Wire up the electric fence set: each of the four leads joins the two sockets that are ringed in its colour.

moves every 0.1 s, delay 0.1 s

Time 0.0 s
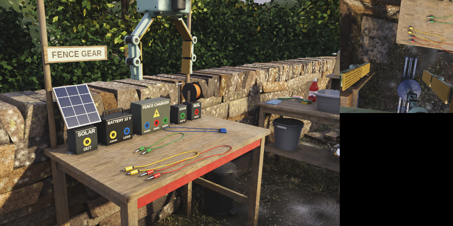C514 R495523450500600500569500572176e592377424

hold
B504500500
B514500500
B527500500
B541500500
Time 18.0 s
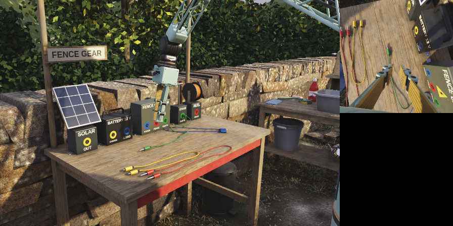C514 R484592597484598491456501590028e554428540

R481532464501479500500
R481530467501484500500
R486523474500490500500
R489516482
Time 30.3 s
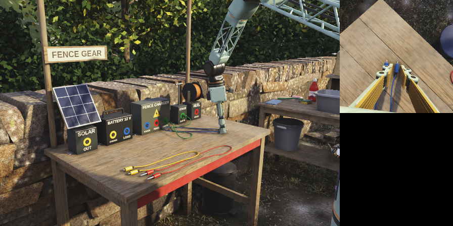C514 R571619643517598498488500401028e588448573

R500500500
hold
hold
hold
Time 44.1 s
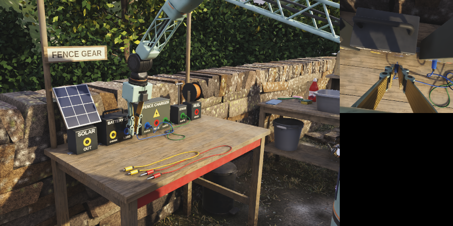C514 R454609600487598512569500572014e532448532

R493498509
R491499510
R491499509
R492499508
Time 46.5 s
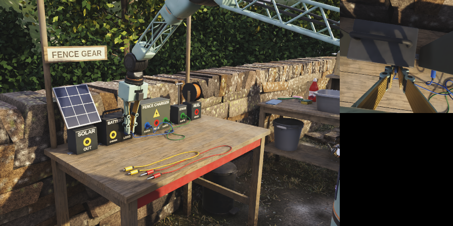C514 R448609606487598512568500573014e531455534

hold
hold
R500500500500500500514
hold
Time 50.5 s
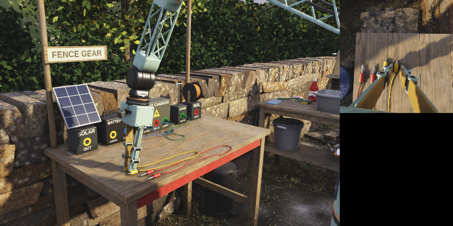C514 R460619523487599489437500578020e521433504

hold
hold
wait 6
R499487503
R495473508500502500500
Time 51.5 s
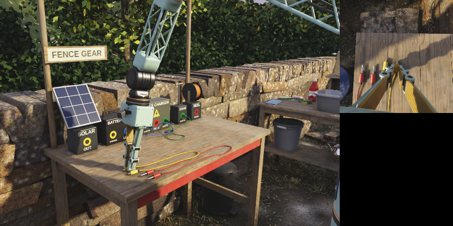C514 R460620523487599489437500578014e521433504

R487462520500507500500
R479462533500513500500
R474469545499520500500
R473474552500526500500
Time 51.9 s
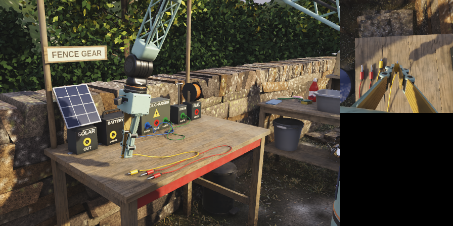C514 R455607530486599491445500583014e525426504

R479485551501531501500
R487491546502534501500
R494497542502536501500
R499501537502536501500
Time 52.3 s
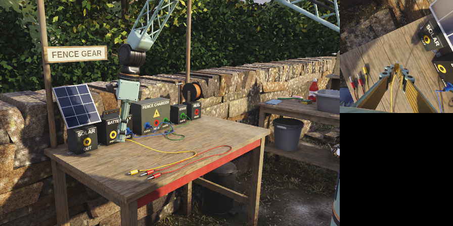C514 R447599551484599496484501599014e528428511

R502504534502535501500
R504505532502534500500
R503507533501534500500
R501511534501534500500
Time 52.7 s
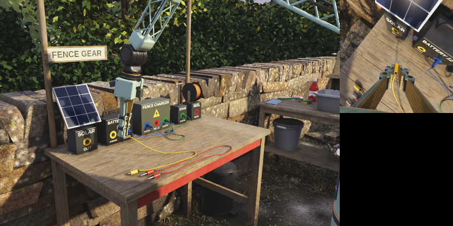C514 R447599565484599505533501594014e529431515

R494517534501528500500
R486524533502519500500
R481522528502510500500
R481514521
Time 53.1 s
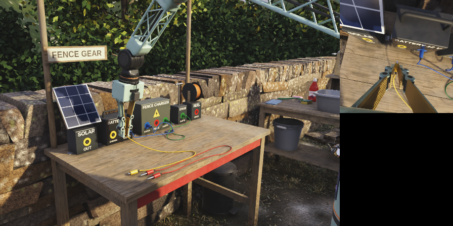C514 R445605579488599510566501575014e526442520

R487505512
hold
hold
hold
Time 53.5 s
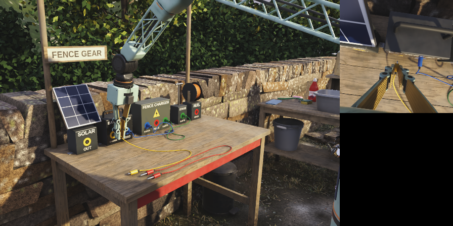C514 R440609585488599511569500572014e524450522

hold
R496500504
R492500508
R490500510
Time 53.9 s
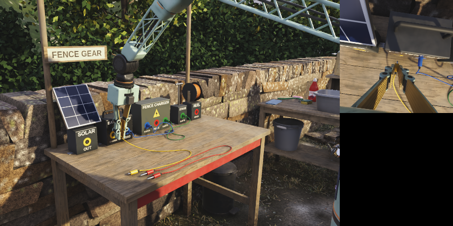C514 R440609585487598512569500572014e524450522

R491501508
R492500507
R494500506
R494499506
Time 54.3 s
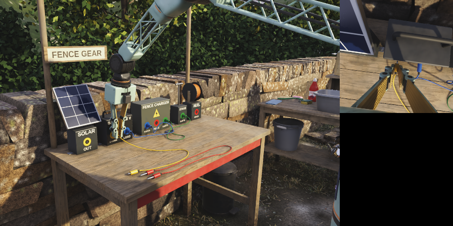C514 R436609589488599511569500573014e522454524

R493500507
R492500508
R491500508
R493500507
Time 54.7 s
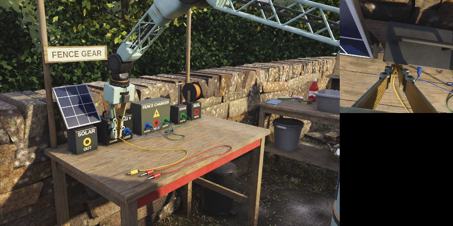C514 R435609590489599511569500573014e522457524

hold
R494500506
hold
hold
R498500502
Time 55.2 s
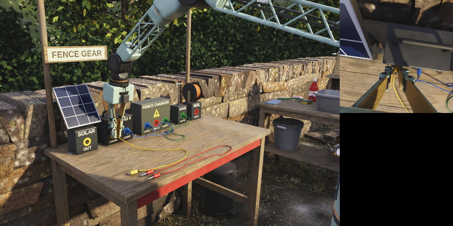C514 R434609590489599510569500573014e522458525

R501500499
R502499499
hold
hold
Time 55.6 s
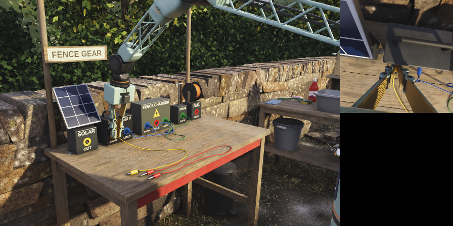C514 R434609590487598512569500573014e522455524

R500500500
hold
hold
hold
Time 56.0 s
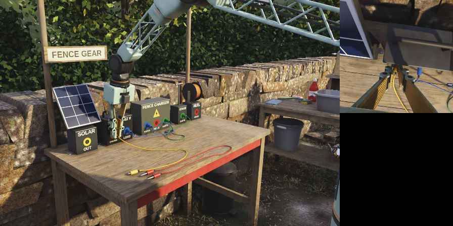C514 R434609590487598512569500572014e522456524

R501500500500500500514
hold
hold
hold
R500499499
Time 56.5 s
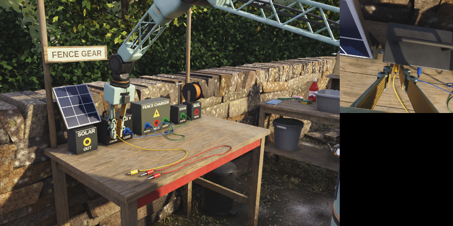C514 R435609590487598512569500572028e522456524

R504490495
R510478490
R518470477500492500500
R523472462500483499500
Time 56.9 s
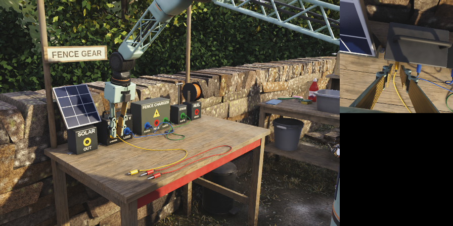C514 R436605588487598512569500572028e524450523

R524484451499474499500
R522496447499468498500
R521506447499466498500
R519508447498466498500
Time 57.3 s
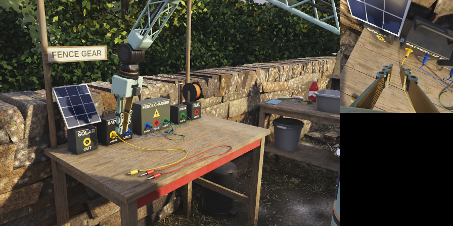C514 R445597570483598509542499591028e529432515

R519506448498466498500
R519506448498466498500
R520507446498466499500
R520507446498466499500
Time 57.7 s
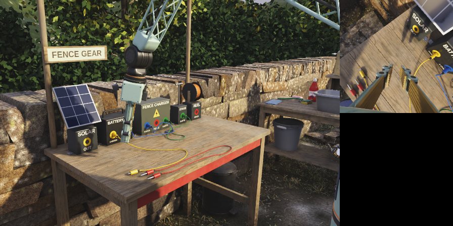C514 R453600549482598501495498600028e530424509

R521509445498466498500
R520512444498469498500
R519516447498474499500
R515517460498484499500
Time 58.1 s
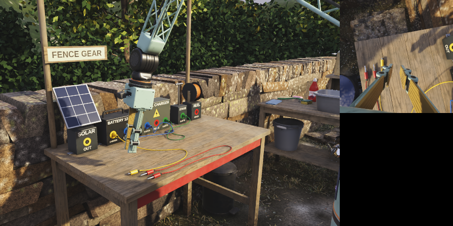C514 R461603526484599494451498587028e528420501

R510514475
R504508489
R501503496498499499500
hold
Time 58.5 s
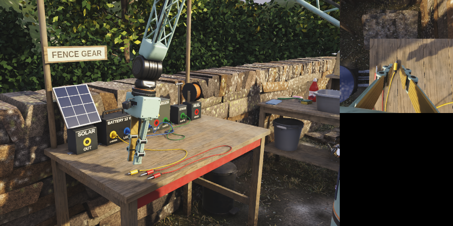C514 R466609515486599491439498579028e526420497

hold
R501513500499499500500
R501524501
R501529501500499500500
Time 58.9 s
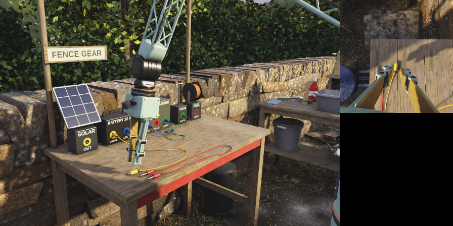C514 R466610514486598490438500578028e525422498

R500522500500499500500
R500512500
hold
hold
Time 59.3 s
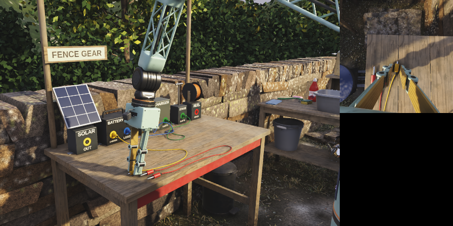C514 R466619515487598489437500577028e521429500

R500501500500500500472
hold
hold
hold
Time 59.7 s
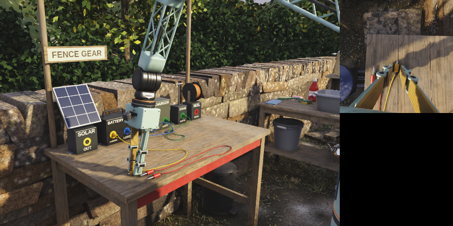C514 R466619515487599489436500577024e521429500

hold
hold
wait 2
R498487502
R495474504500502500500
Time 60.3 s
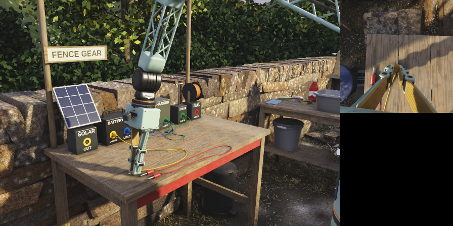C514 R466620515487598489437500577014e521429501

R487462511500510500500
R478463519500518500500
R472473523500525499500
R470486525500529500500
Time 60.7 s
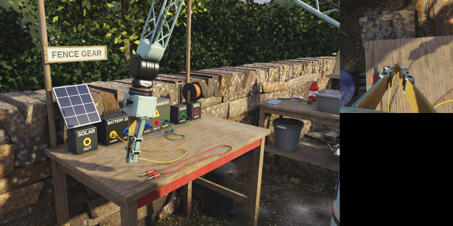C514 R461607519485598491447500585014e526421499

R469496525501530501500
R470498525501530501500
R471498524501530501500
R471499523502530501500
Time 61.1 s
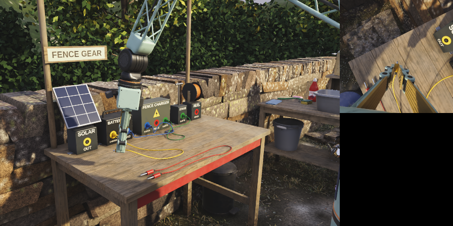C514 R449602529484599496486501599014e524424499

R471499523502530501500
R470498523502530501500
R470500524501530501500
R468502526502531502500
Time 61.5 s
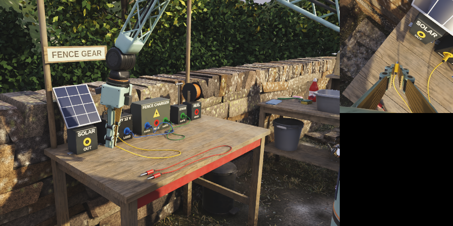C514 R437601539485599504529501596014e520430500

R466504529502531502500
R466512529502524501500
R468521528502514501500
R473520524502506502500
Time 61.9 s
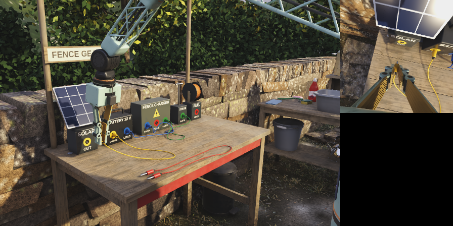C514 R424603551488599510565500576014e514443502

R479513519
R488504511
R495502504
hold
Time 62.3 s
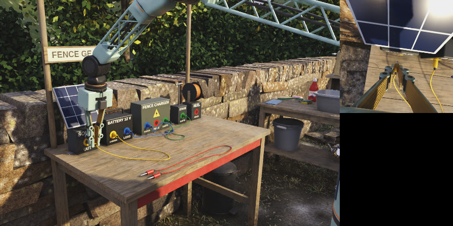C514 R415609559488599511569500572014e510456505

hold
R496501504
R492501508
R490501510
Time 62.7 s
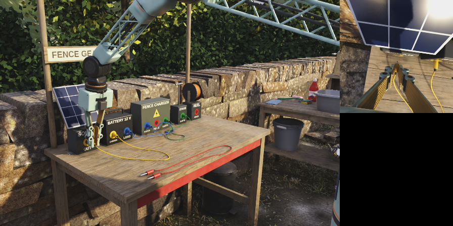C514 R415609559487598512569500573014e510456505

R491501509
R492499507
R493500506
R494501506
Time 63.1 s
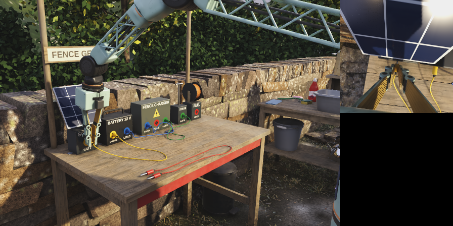C514 R411609563488599512569500573014e509462507

R493501507
R492501508
R491501508
hold
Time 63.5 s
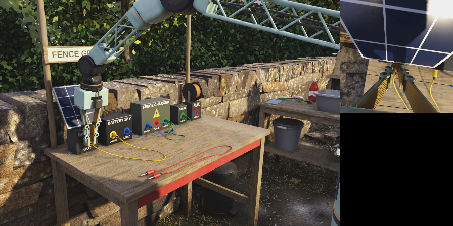C514 R410609564488599511569500573014e508465507

R494501506
hold
hold
R498501503
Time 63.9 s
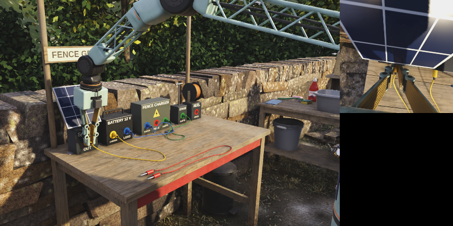C514 R409609564489599511569500573014e508465507

R501500499
R502500499
hold
R502500500
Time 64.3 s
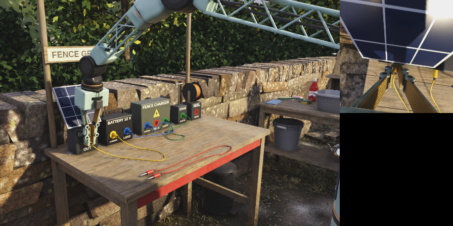C514 R410609564486598512569500573014e509463507

hold
R502500500500501500514
hold
hold
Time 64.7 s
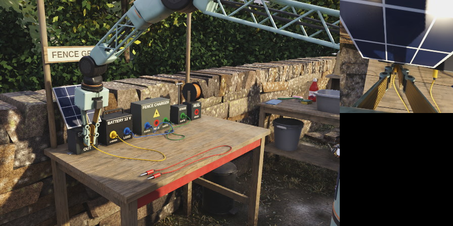C514 R410609564487598512569500573014e509463507

hold
hold
hold
R501498499
R504489496
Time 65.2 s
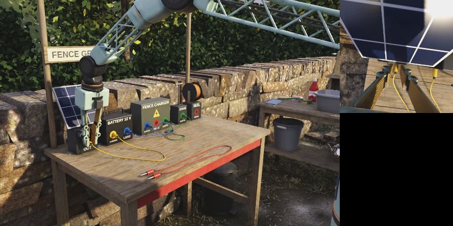C514 R410609564487598512569500572028e509463507

R510478491500498500500
R522471482500492500500
R534472475500485500500
R540483472501477501500
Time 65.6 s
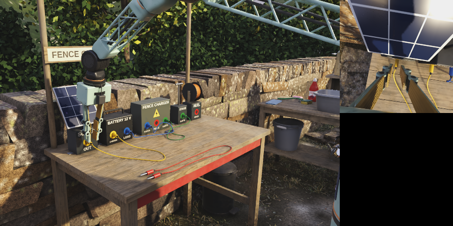C514 R414602561486598512566500575028e512452505

R541495472500473501500
R540504474499472500500
R538505477499473499500
R536504478499474499500
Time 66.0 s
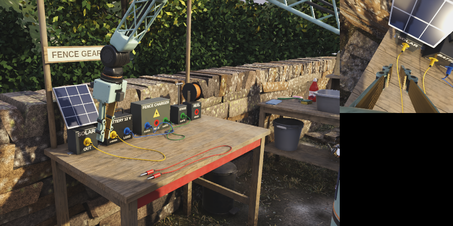C514 R430598549479597509536499593028e521432502

R533504479499475499500
R532504480498476500500
R531504480498477500500
R531505480498477500500
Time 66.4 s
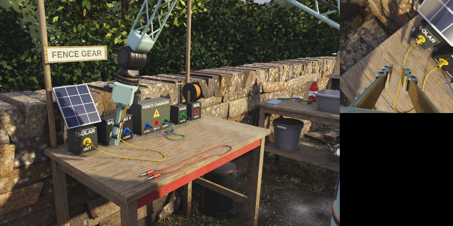C514 R444599540476597502501498600028e526423503

R531504480498477500500
R532504480498477500500
R533505479498476500500
R534506477498476500500
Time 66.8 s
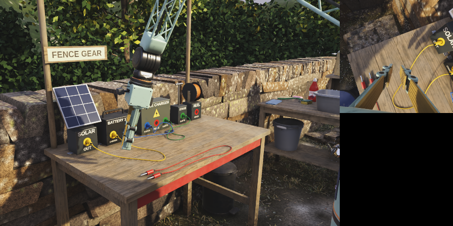C514 R457601532476597494469498595028e531419505

R537506476498476500500
R540510475497476500500
R539514475497479500500
R531516480498487500500
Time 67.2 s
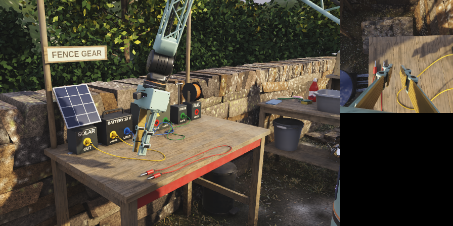C514 R472603522478596485439498579028e534416506

R521513486
R510507493499499498500
hold
R500500500499499499500
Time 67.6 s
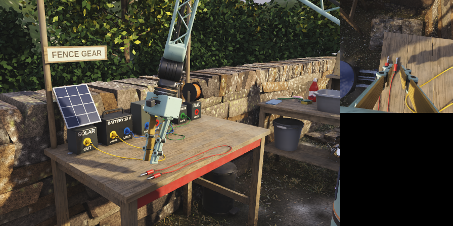C514 R482609516479596481430499572028e534417508

hold
hold
R500512500500501500500
R500524500500502500500
